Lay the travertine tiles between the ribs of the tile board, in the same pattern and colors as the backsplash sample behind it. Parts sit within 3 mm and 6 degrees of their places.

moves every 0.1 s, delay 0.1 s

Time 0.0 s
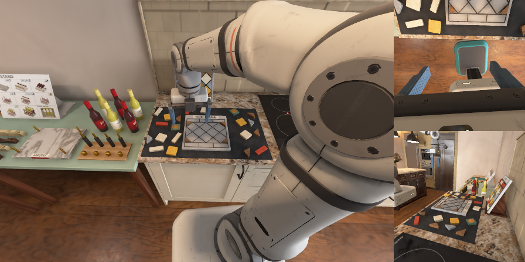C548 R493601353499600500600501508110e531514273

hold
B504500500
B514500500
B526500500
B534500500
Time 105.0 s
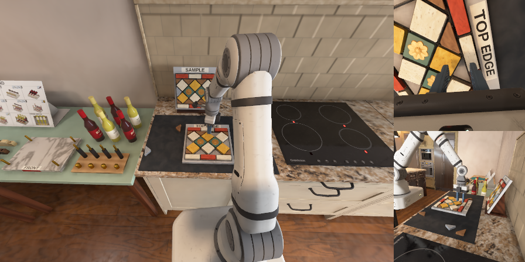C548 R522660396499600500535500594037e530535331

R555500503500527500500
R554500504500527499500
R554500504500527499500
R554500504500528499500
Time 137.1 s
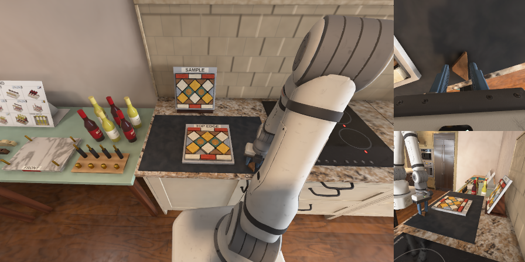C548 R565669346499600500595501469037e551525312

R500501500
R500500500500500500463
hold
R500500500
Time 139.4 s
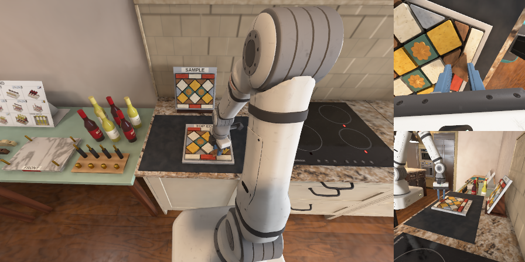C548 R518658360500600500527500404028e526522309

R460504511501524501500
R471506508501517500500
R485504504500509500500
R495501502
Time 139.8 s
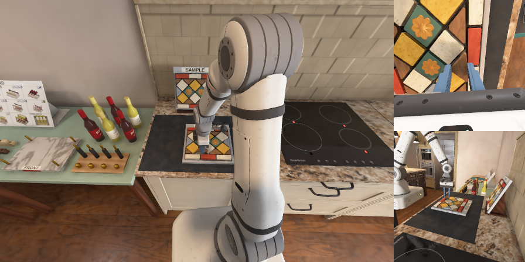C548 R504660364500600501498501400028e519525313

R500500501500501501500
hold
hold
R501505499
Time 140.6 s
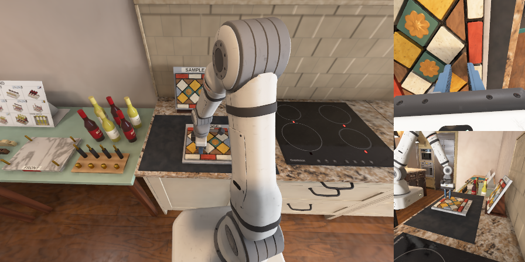C548 R503664364499600501496501400028e518527316

R500504500500500500510
R500501500500500500506
hold
hold
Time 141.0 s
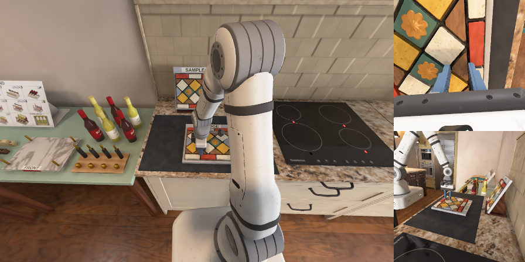C548 R503665364499600500496500400034e518527317

R500500500
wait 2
R500490500
R500480501500500500540
R499474504500500500540
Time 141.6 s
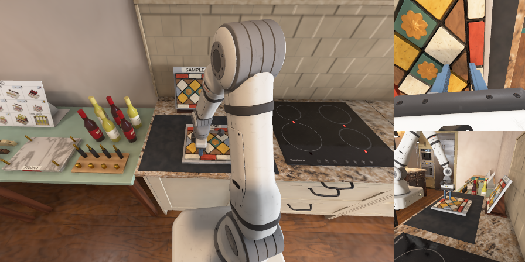C548 R503663364499600501496501400034e519525314

R497472509500500500540
R495466514500500500540
R494460516500500500540
R494456517500500499540
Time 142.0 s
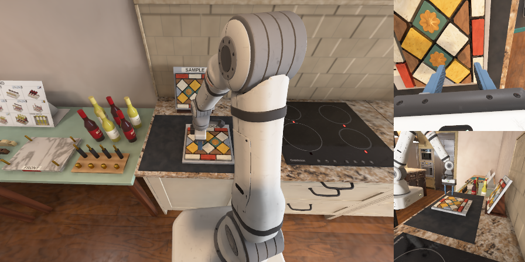C548 R502650368499600501496501400061e521522307

R494456518499500499540
R493456518499500500536
R494457517500500500500
R495464514
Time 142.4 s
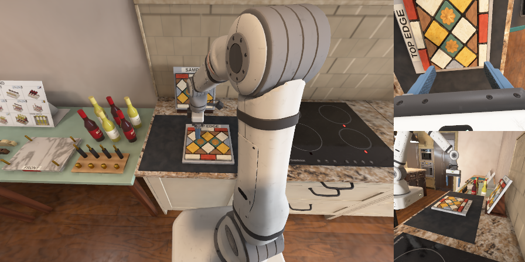C548 R499631376500600500496500400097e523520302

R496474511
R498487506
hold
hold
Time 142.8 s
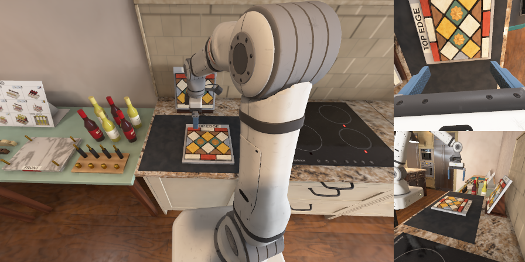C548 R498622379500600500496500400110e523519301

R500500500
hold
hold
hold
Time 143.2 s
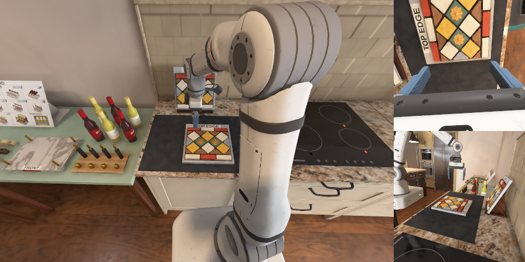C548 R498622379500600500496500400110e523519301

hold
hold
hold
hold
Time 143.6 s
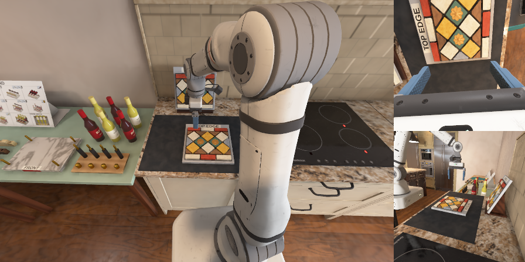C548 R498622379500600500496500400110e523519301

done
